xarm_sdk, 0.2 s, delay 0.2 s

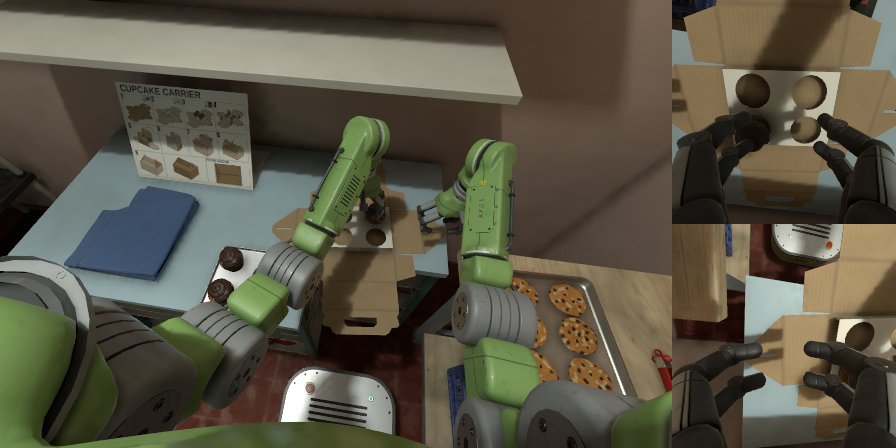R 548 -206 93, -2 14 -99, -14 98 14, 40, tips 18 -28 130, 18 28 131, -18 28 130, -18 -28 130. L 562 11 112, 1 -1 -100, -12 99 -1, 74, tips 18 45 146, 18 -45 147, -18 -45 146, -18 44 146. Base. Head 8 57. Camera 103 8 746, 54 8 -84, 14 -99 0
right.set_servo_cartesian([548.0, -205.6, 93.4, 171.9, -0.1, -171.7])
right.set_gripper_position(270)
right.move_thumb(18.5, -28.4, 130.4)
right.move_index(18.4, 27.6, 130.9)
right.move_middle(-18.4, 28.0, 130.2)
right.move_ring(-18.4, -28.0, 130.2)
left.set_servo_cartesian([562.0, 10.6, 112.2, -179.6, 0.3, -173.1])
left.set_gripper_position(497)
left.move_thumb(18.4, 44.7, 146.1)
left.move_index(18.4, -45.1, 146.8)
left.move_middle(-18.4, -45.0, 146.3)
left.move_ring(-18.4, 44.3, 146.2)
base.move(0.0, 0.0, 0.0)
head.move(8.1, 57.0)

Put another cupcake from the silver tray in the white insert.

right.set_servo_cartesian([548.2, -205.5, 93.3, 172.0, -0.1, -171.7])
right.set_gripper_position(271)
right.move_thumb(18.5, -28.2, 130.0)
right.move_index(18.4, 28.3, 130.6)
right.move_middle(-18.4, 28.3, 130.3)
right.move_ring(-18.4, -28.3, 130.3)
left.set_servo_cartesian([521.0, 94.0, 117.4, -180.0, -0.3, -173.1])
left.set_gripper_position(495)
left.move_thumb(18.4, 44.1, 146.1)
left.move_index(18.4, -45.0, 146.9)
left.move_middle(-18.4, -45.3, 146.3)
left.move_ring(-18.4, 44.2, 146.2)
